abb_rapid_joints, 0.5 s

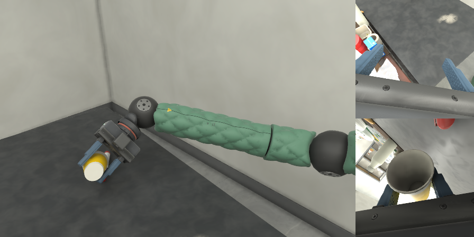R joints 44 45 -20 66 -76 68 60, 978 -533 823, 54 73 -41, -64 5 -77, 52. L joints 59 18 -28 84 85 -90 124, 912 32 1004, 6 -81 -58, -97 10 -23, 110. Torso joints 529. Camera 679 179 1326, 10 -89 -45, -100 -8 -5
T_ROB_R: MoveAbsJ [44.4,45.3,-19.8,65.8,-76.0,67.6,59.9], vmax, fine, tool0;
T_ROB_R: g_MoveTo 52.1;
T_ROB_L: MoveAbsJ [58.9,18.1,-27.5,84.4,85.2,-89.7,124.5], vmax, fine, tool0;
T_ROB_L: g_MoveTo 110.0;
Set_torso [528.6];

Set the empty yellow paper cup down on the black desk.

T_ROB_R: MoveAbsJ [44.5,47.8,-23.0,72.1,-84.3,63.5,48.7], vmax, fine, tool0;
T_ROB_R: g_MoveTo 51.0;
